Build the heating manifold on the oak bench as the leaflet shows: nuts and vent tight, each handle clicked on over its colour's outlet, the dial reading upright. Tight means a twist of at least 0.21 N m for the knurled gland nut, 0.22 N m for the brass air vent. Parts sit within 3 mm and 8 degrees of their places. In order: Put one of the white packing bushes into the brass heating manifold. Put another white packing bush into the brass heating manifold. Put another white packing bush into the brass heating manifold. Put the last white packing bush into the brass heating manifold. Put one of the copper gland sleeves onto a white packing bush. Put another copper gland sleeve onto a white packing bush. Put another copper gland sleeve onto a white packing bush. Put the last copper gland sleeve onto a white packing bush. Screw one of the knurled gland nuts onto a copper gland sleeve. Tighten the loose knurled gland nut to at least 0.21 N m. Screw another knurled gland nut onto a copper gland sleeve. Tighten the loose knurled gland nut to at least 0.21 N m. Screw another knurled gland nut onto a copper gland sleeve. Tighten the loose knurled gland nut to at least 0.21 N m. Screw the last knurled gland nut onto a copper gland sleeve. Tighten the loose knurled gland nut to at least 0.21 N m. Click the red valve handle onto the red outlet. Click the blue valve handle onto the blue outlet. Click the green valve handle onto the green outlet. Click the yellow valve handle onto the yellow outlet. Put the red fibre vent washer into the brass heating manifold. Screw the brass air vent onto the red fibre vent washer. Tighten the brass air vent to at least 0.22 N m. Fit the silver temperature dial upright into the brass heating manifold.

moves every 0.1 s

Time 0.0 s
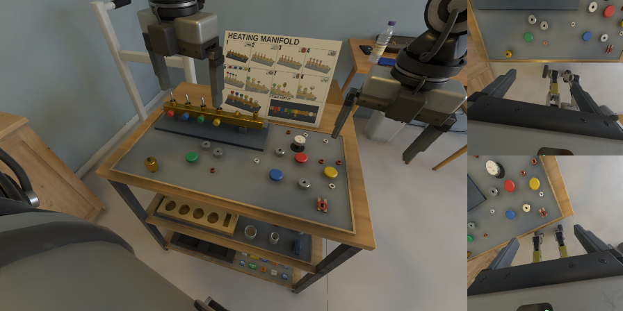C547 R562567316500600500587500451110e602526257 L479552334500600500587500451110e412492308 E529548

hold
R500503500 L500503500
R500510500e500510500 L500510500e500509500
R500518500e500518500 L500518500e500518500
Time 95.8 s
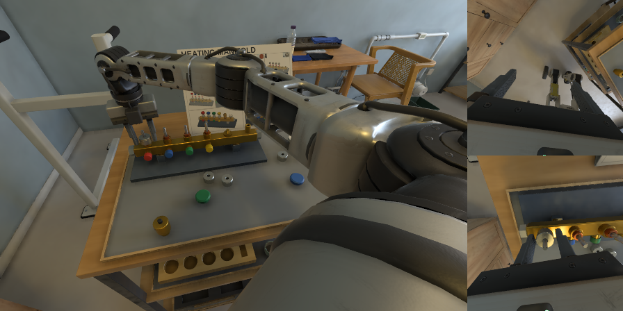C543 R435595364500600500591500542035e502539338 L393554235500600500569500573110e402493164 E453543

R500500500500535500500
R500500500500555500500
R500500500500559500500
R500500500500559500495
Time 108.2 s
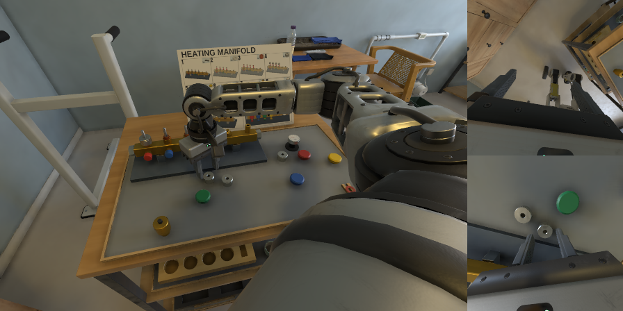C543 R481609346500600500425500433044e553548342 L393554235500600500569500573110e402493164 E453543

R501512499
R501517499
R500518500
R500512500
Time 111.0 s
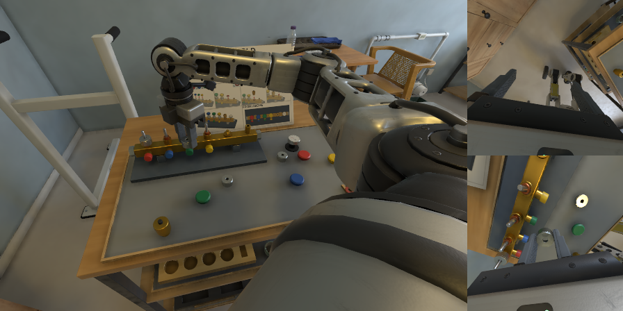C543 R467588355500600499584500446031e538540346 L393554235500600500569500573110e402493164 E453543

R478486515501448500500
R478486515500448500500
R477487515500448500500
R477490516500448501500
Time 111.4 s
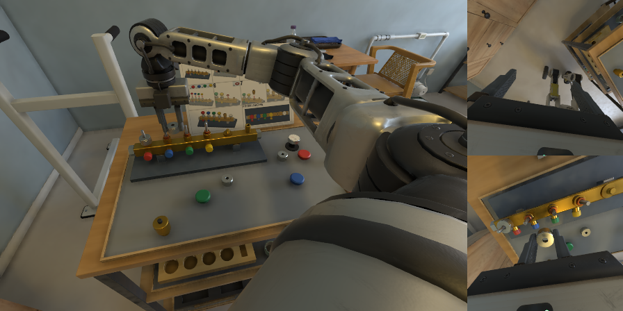C543 R457582362500600499598500522031e527537345 L393554235500600500569500573110e402493164 E453543

R478493515500449501500
R483498512501456500500
R489502507501465500500
R495502504501480500500
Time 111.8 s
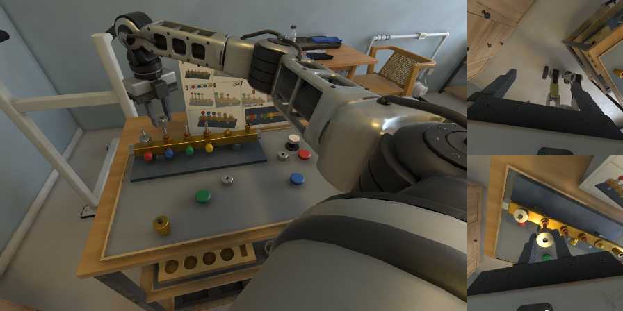C543 R450580367500600500563500578031e517535344 L393554235500600500569500573110e402493164 E453543

hold
R499500500500499500500
hold
hold
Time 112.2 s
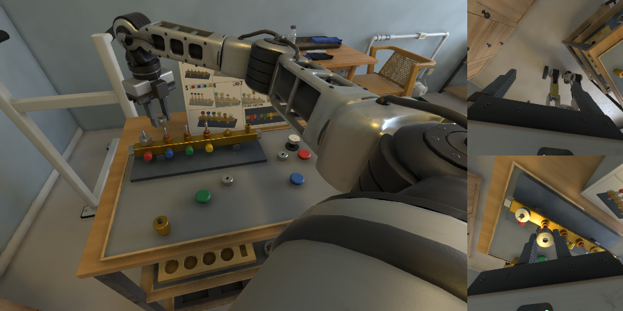C543 R449581367500600500558500581031e516535343 L393554235500600500569500573110e402493164 E453543

R501504500500499501500
R501508500500498501500
R500509500500497500500
R500510499500497499500
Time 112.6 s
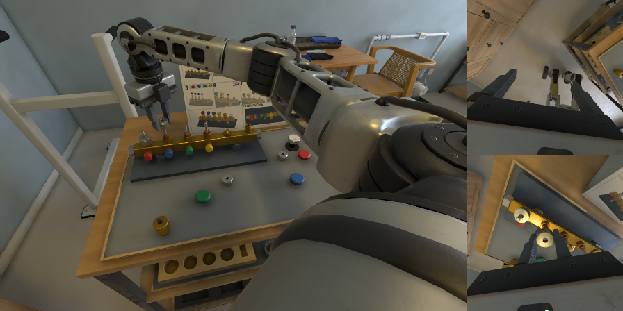C543 R449583367500600500556500583031e517536344 L393554235500600500569500573110e402493164 E453543

R500514499500497500500
R500518500500497500500
R500520500500498500500
R500519500500498500500
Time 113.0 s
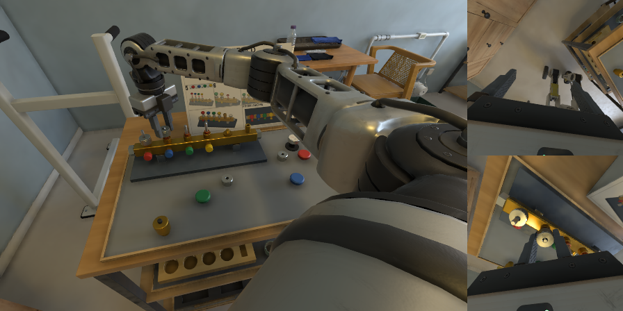C543 R449591367500600500553500585031e517539343 L393554235500600500569500573110e402493164 E453543

R500513500500497500500
R500506500500497500500
hold
hold
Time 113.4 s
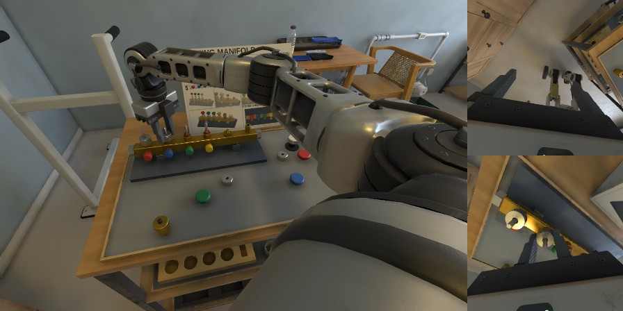C543 R449594367500600500549500587031e517541343 L393554235500600500569500573110e402493164 E453543

R500501500500525500500
R500501500500550500500
R500501500500558500500
R500501500500558500500
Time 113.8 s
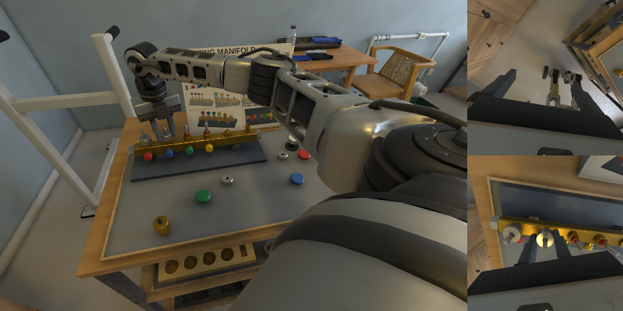C543 R450594367500600500590500544031e517541343 L393554235500600500569500573110e402493164 E453543

R500501500500558500500
R500501499500559500500
R500501499500559500500
R500501499500558500500
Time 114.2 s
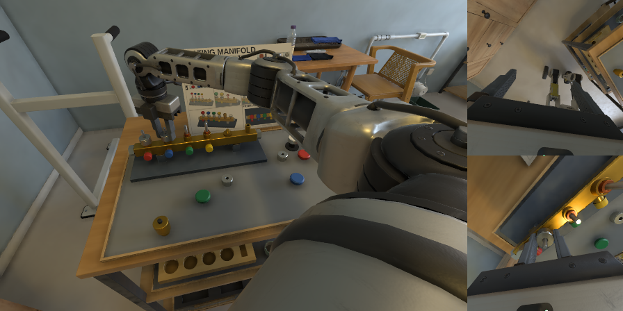C543 R450594367500600500591500458031e517542343 L393554235500600500569500573110e402493164 E453543

R500501499500558500500
R500501499500559500500
R499501499500559500500
R499501499500558500500
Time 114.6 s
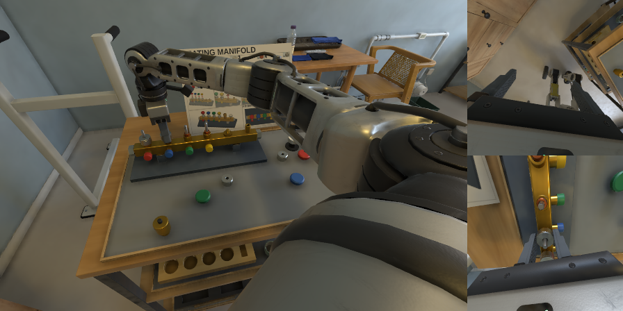C543 R450594367500600500524500403031e517543343 L393554235500600500569500573110e402493164 E453543

R499501499500558500500
R499501499500558500500
R499501499500558500500
R499501499500559500500
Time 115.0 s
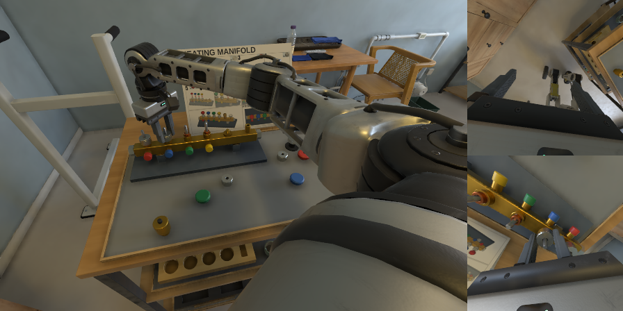C543 R450594367500600500440500420031e517545343 L393554235500600500569500573110e402493164 E453543

R499501500500559500500
R499501500500558500500
R499501500500558500500
R499501500500559500500
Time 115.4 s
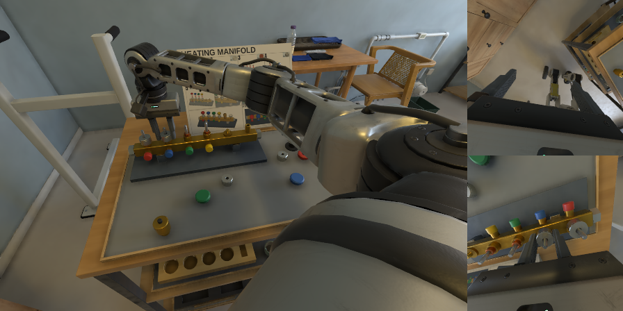C543 R449594367500600500400500497031e517546342 L393554235500600500569500573110e402493164 E453543

R499501500500559500500
R499501500500558500500
R499501500500558500500
R499501500500559500500
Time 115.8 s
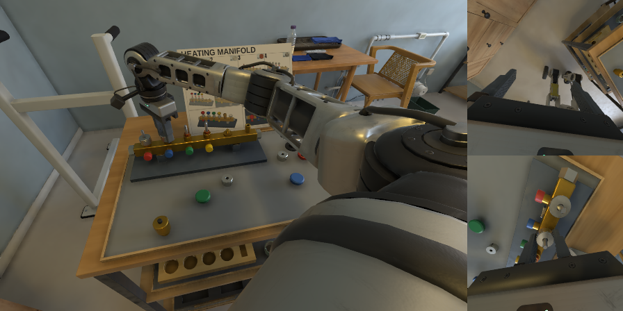C543 R449594367500600500435500576031e516547342 L393554235500600500569500573110e402493164 E453543

R499501500500559500500
R499501500500554500500
R499501500500534500500
hold
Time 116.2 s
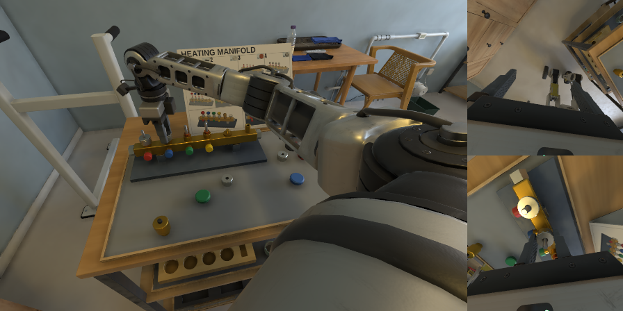C543 R449594367500600500503500600031e516549342 L393554235500600500569500573110e402493164 E453543

hold
hold
R500501500500475500510
R500501500500450500509
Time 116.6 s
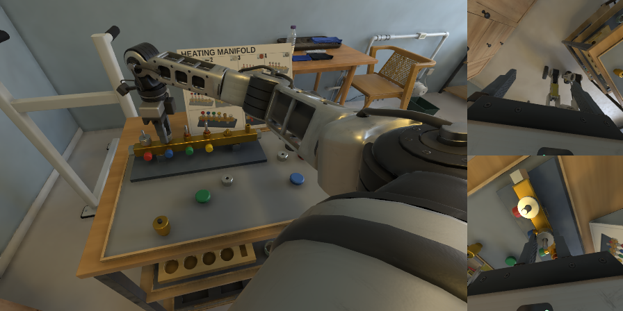C543 R449594367500600500490500600034e516549342 L393554235500600500569500573110e402493164 E453543

R500501500500442500500
R500500500500442500500
R500499500500442500500
R500500501500442500500
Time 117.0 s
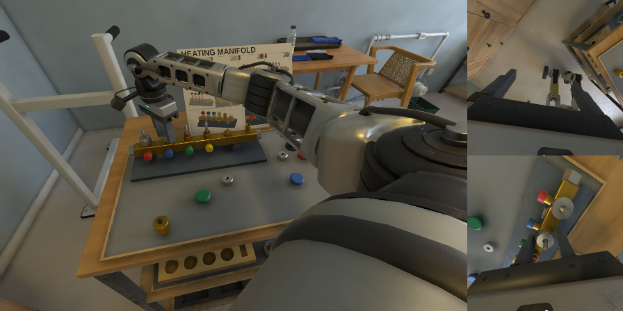C543 R449595367500600500416500555040e517547342 L393554235500600500569500573110e402493164 E453543

R500500501500442500500
R500500500500442500500
R500499500500441501500
R500500500500441500500
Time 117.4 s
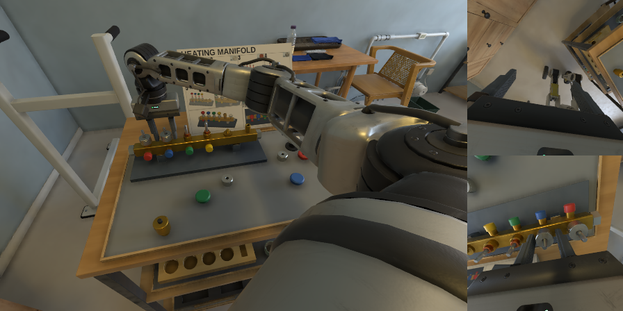C543 R449595367500600500405500469040e517545343 L393554235500600500569500573110e402493164 E453543

R500500500500442500500
R500500500500442500500
R501500500500442500500
R500500500500442500500
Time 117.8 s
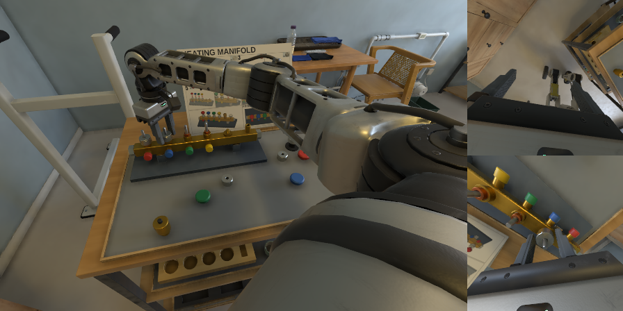C543 R450595367500600500464500407040e517544343 L393554235500600500569500573110e402493164 E453543

R499500500500442500500
R500500500500442500500
R500500500500442500500
R500500500500442500500
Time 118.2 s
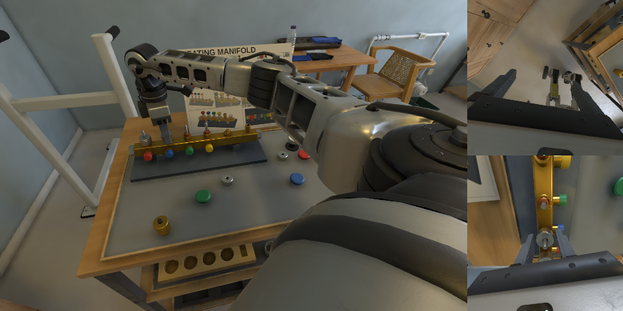C543 R450595367500600500550500413040e517543343 L393554235500600500569500573110e402493164 E453543

R500500500500442500500
R500500500500441500500
R500500500500441500500
R500500500500442500500
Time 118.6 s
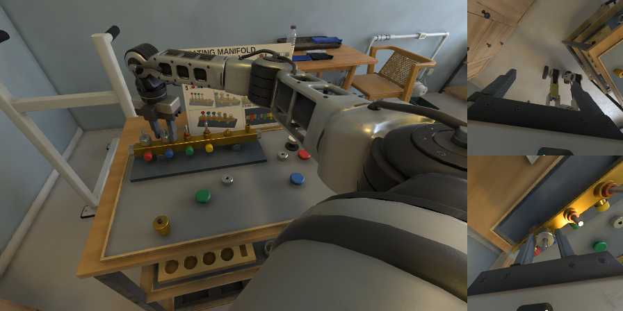C543 R450595367500600500599500484040e518542343 L393554235500600500569500573110e402493164 E453543

R500500500500442500500
R500500500500450500486
R500500500500491499500
R500500500500535499500
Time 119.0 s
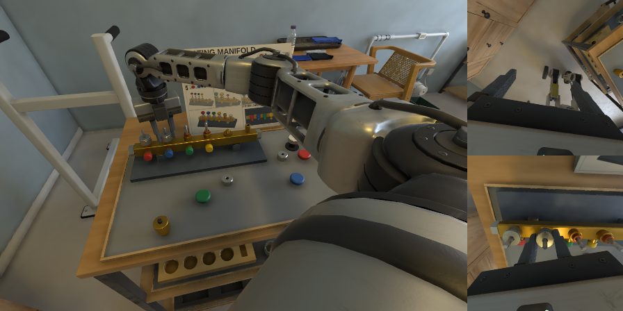C543 R450595367500600500592500540032e518541343 L393554235500600500569500573110e402493164 E453543

R500500500500555500500
R500500500500559500500
R500500500500559500493
R500500500500559500504
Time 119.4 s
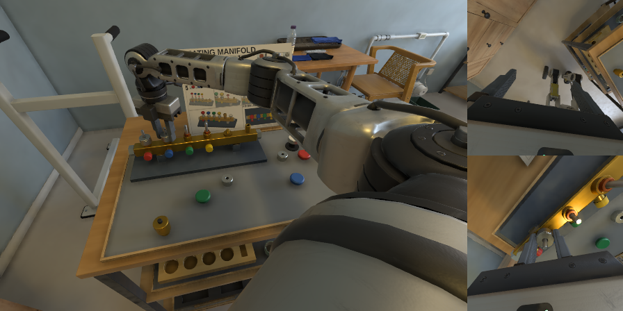C543 R450595367500600500590500456032e517542343 L393554235500600500569500573110e402493164 E453543

R500500500500559500500
R500500500500559500500
R500500500500559500500
R500500500500558500500
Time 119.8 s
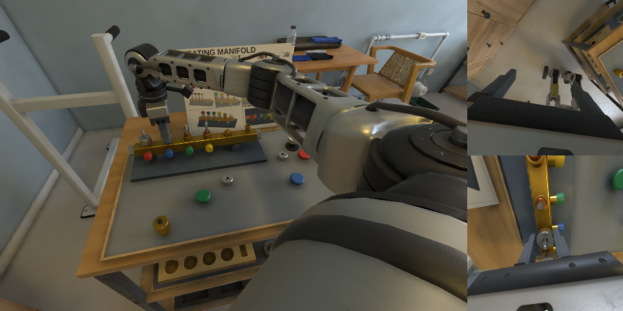C543 R450595367500600500522500402032e517543343 L393554235500600500569500573110e402493164 E453543

R500500500500558500500
R500500500500559500500
R500500500500559500500
R500500500500559500500
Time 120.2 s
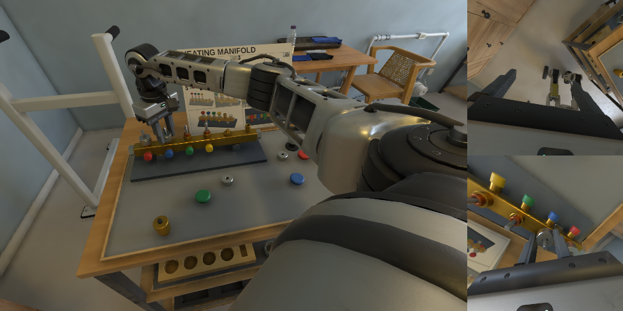C543 R450595367500600500437500422032e517544343 L393554235500600500569500573110e402493164 E453543

R500500500500559500500
R500500500500558500500
R500500500500558500500
R500500500500559500500
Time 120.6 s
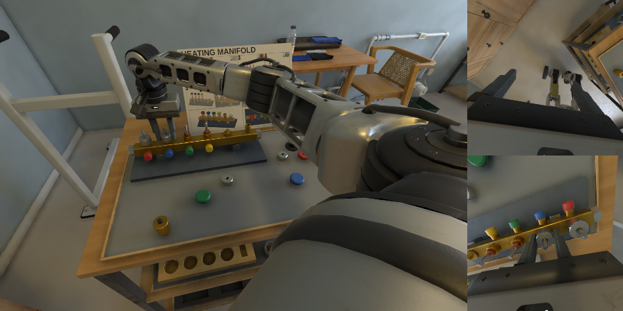C543 R450595367500600500400500500032e517546342 L393554235500600500569500573110e402493164 E453543

R500500500500559500500
R500500500500559500500
R500500500500559500500
R500500500500558500500
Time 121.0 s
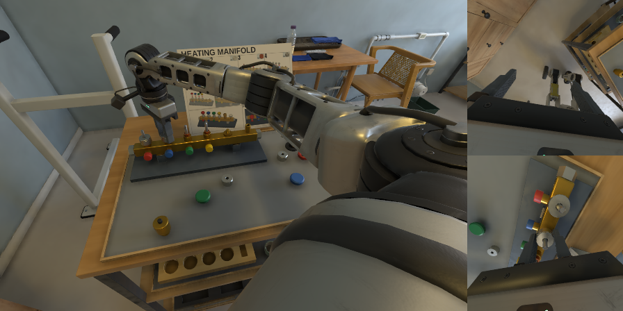C543 R450595367500600500438500578032e517547342 L393554235500600500569500573110e402493164 E453543

R500500500500558500500
R500500500500555500500
R500500500500534500500
R500500500500512500500
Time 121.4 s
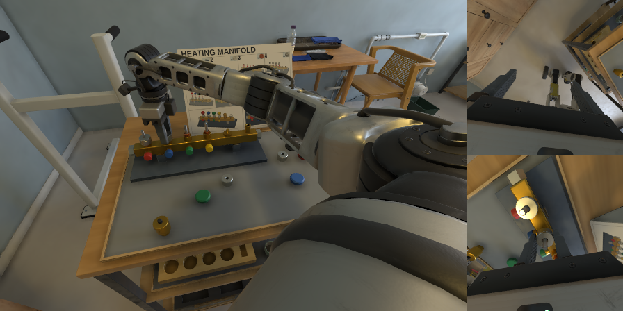C543 R450595367500600500506500600032e517549342 L393554235500600500569500573110e402493164 E453543

hold
hold
R500500500500475500510
R500500500500450500509
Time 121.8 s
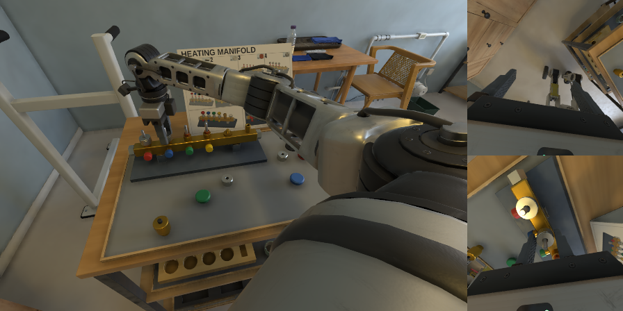C543 R450595367500600500493500600042e517548342 L393554235500600500569500573110e402493164 E453543

R500500500500442500500
R500500500500441500500
R500500500500441500500
R500500500500442500500
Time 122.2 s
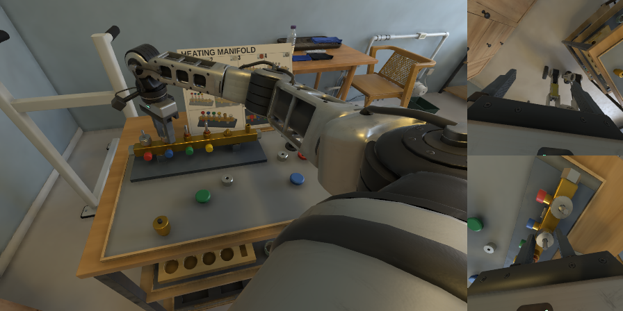C543 R449595367500600500418500557041e517547342 L393554235500600500569500573110e402493164 E453543

R500500500500442500500
R500500500500441500500
R500500500500441500500
R500500500500442500500
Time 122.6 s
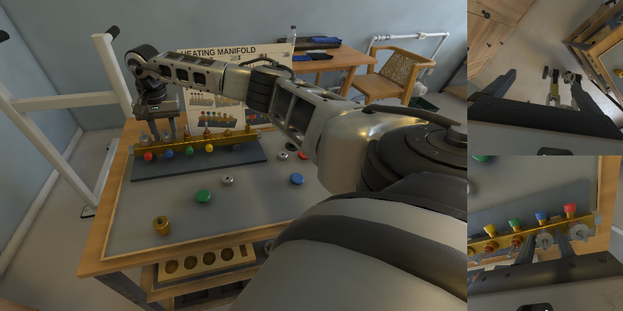C543 R449595367500600500404500471041e517545343 L393554235500600500569500573110e402493164 E453543

R500500501500442500500
R500500500500441500500
R500499500500441500500
R500500500500441500500
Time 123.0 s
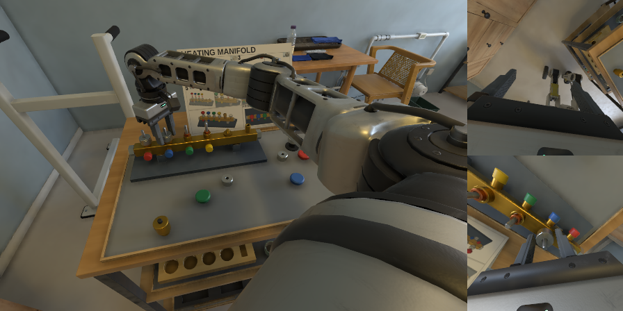C543 R450595367500600500463500407041e517544343 L393554235500600500569500573110e402493164 E453543

R500500500500442500500
R500500500500442500500
R500500500499441500500
R500500500499441500500
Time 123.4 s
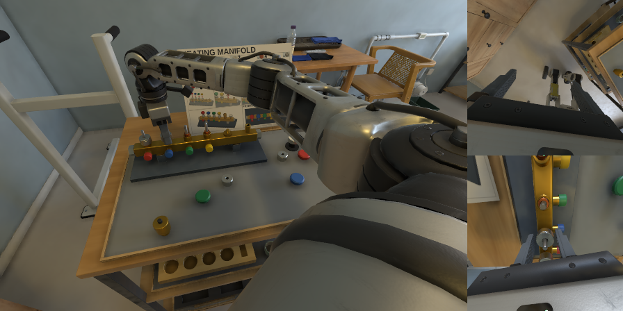C543 R450595367500600500549500413041e517543343 L393554235500600500569500573110e402493164 E453543

R500500500500442500500
R500500500500442500500
R500500500500441500500
R499500500500441500500
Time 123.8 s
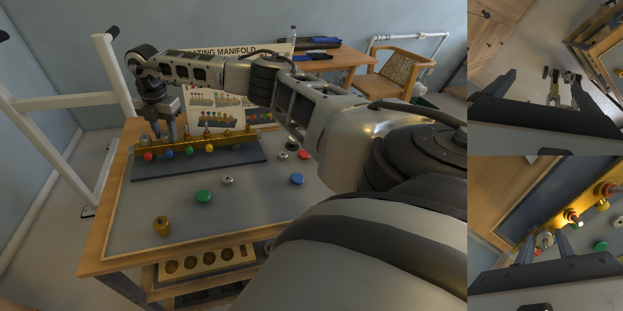C543 R450595367500600500599500484041e517542343 L393554235500600500569500573110e402493164 E453543

R500500500500442500500
R500500500500450500486
R500500500500491500500
R500500500500535500500
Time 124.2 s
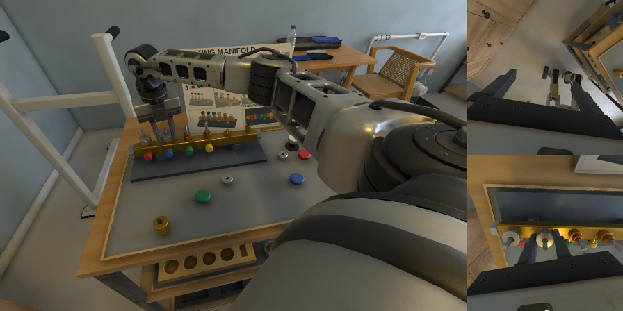C543 R450595367500600500592500540031e517541343 L393554235500600500569500573110e402493164 E453543

R500500500500555500500
R500500500500558500493
R500500500500558500504
R500500500500559500500
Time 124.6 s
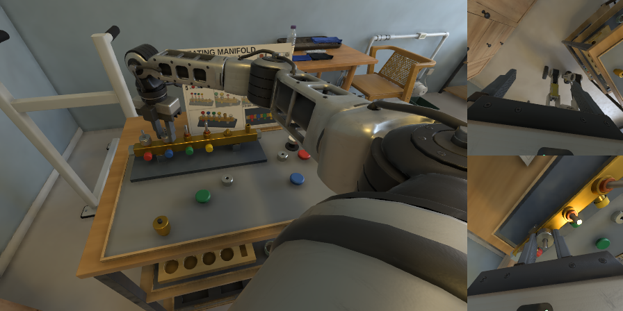C543 R450595367500600500590500457031e517542343 L393554235500600500569500573110e402493164 E453543

R500500500500559500500
R500500500500558500500
R500500500500558500500
R500500500500559500500
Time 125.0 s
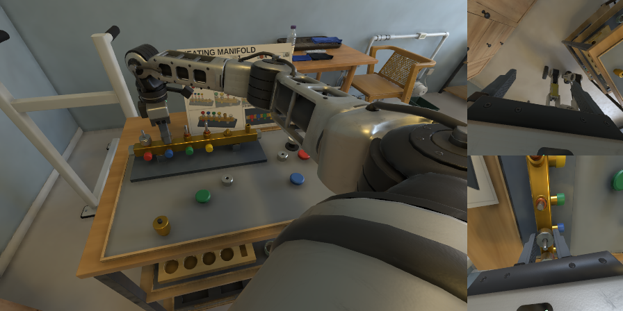C543 R450595367500600500523500403031e517543343 L393554235500600500569500573110e402493164 E453543

R500500500500559500500
R500500500500559500500
R500500500500558500500
R500500500500558500500
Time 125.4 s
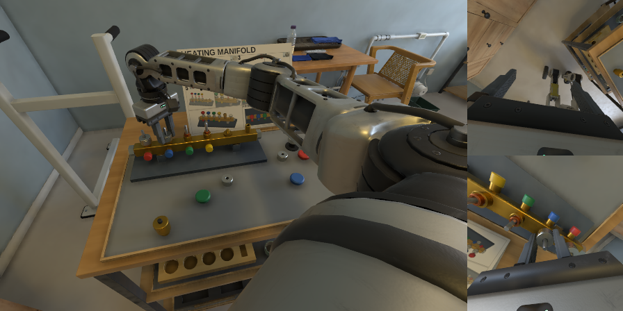C543 R450595367500600500438500422031e517544343 L393554235500600500569500573110e402493164 E453543

R500500500500559500500
R500500500500559500500
R500500500500558500500
R500500500500558500500
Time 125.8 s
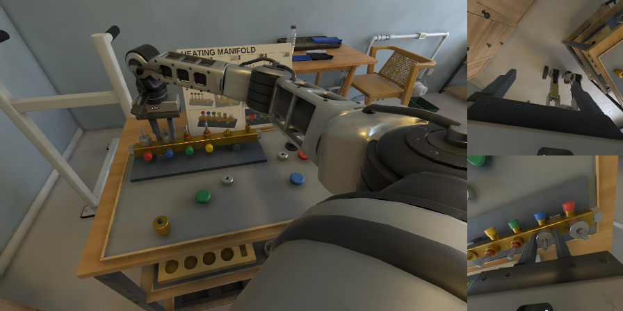C543 R450595367500600500400500499031e517546343 L393554235500600500569500573110e402493164 E453543

R500500500500559500500
R500500500500559500500
R500500500500558500500
R500500500500558500500
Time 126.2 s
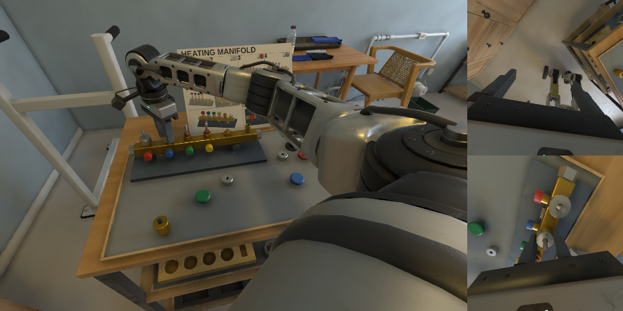C543 R450595367500600500437500577031e517547342 L393554235500600500569500573110e402493164 E453543

R500500500500559500500
R500500500500555500500
R500500500500534500500
hold
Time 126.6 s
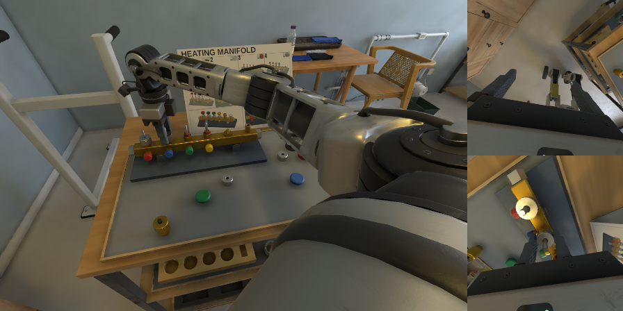C543 R450595367500600500505500600031e517549342 L393554235500600500569500573110e402493164 E453543

hold
hold
R500500500500477500510
R500500500500453500509
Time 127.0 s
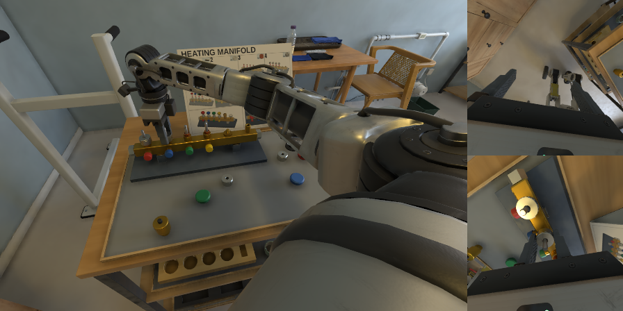C543 R450595367500600500492500600040e517548342 L393554235500600500569500573110e402493164 E453543

R500500500500445500500
R500499500500444500500
R500499500500444500500
R500500500500444500500
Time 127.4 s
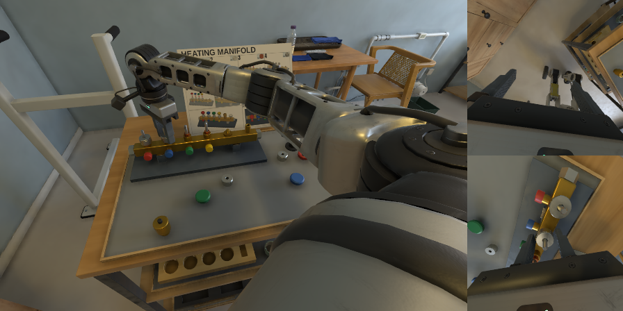C543 R449595367500600500420500560040e517547342 L393554235500600500569500573110e402493164 E453543

R500501500500445500500
R500500501500445500500
R500500500500444500500
R500500500500444500500
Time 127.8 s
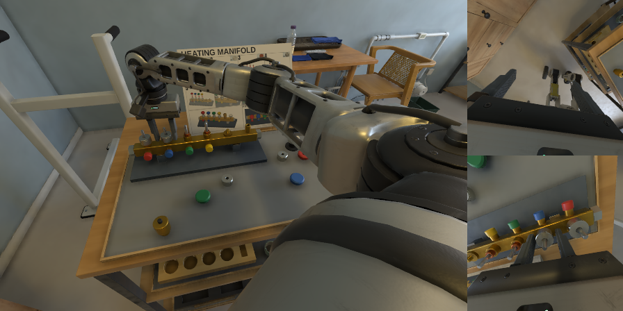C543 R449595367500600500402500479040e517545342 L393554235500600500569500573110e402493164 E453543

R500500500500444500500
R500500500500444500500
R500500500500445500500
R500500500500445500500
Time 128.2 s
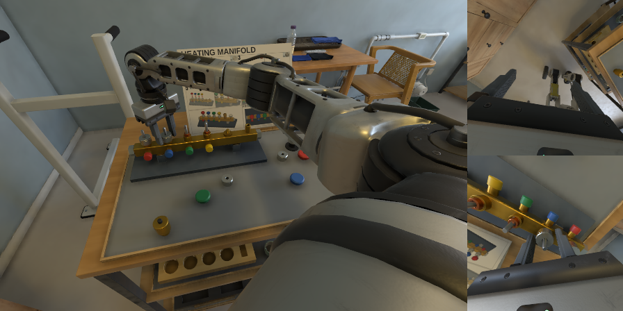C543 R449595367500600500451500413040e517544343 L393554235500600500569500573110e402493164 E453543

R500499500500444501500
R500500500500444501500
R500500500500444500500
R500500500500444500500
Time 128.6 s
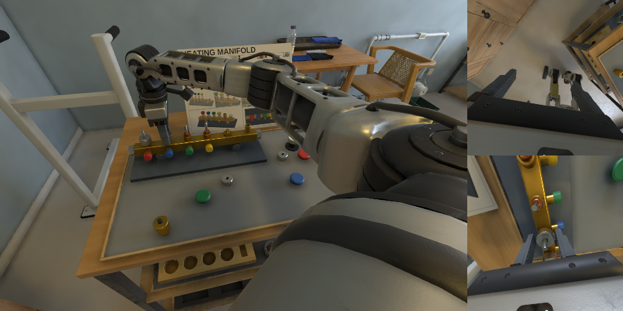C543 R450595367500600500534500406040e517543343 L393554235500600500569500573110e402493164 E453543

R500500500500445500500
R500500500500453500486
R500500500500492500500
R500500500500534500500
